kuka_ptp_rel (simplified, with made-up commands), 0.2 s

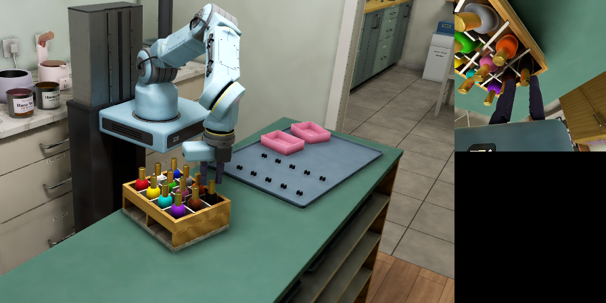R joints 23 57 -35 62 8 82 -40, 577 -409 1009, 0 0 -100, 63 77 0, 24. Torso joints 580. Base. Camera 1105 -1252 1524, -47 78 -41, 84 54 7

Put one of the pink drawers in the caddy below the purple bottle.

PTP_REL {A1 -2.02, A2 -2.95, A3 -0.56, A4 3.12, A5 -0.77, A6 0.04, A7 0.49}
GRIP(15.9)
